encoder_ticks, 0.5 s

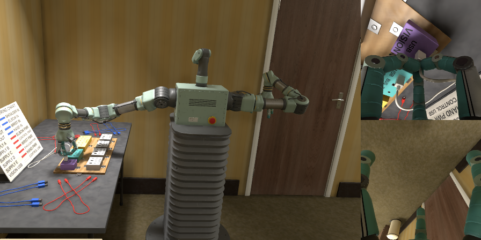R joints 97 100 -68 128 -134 150 150, 232 -474 274, 0 0 -100, 100 0 0, 142, tips 0 -82 147, 71 41 147, -71 41 147. L joints 35 63 123 85 -16 -133 -127, -114 708 82, 0 1 -100, -91 42 0, 2, tips 0 8 133, 8 -5 128, -6 -8 134. Torso joints 311. Base. Camera -1567 279 719, 96 -11 -27, -9 -99 7
3150,3188,1280,3507,529,3753,3753,142,0,-82,147,71,41,147,-71,41,147,2442,2762,3450,3011,1870,530,604,2,0,8,133,8,-5,128,-6,-8,134,311,0,0,2048

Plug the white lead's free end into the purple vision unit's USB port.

3150,3188,1282,3509,528,3756,3753,142,0,-82,147,71,41,147,-71,41,147,2424,2753,3471,3006,1870,545,598,0,0,-4,125,1,-1,123,10,6,119,310,0,0,2048
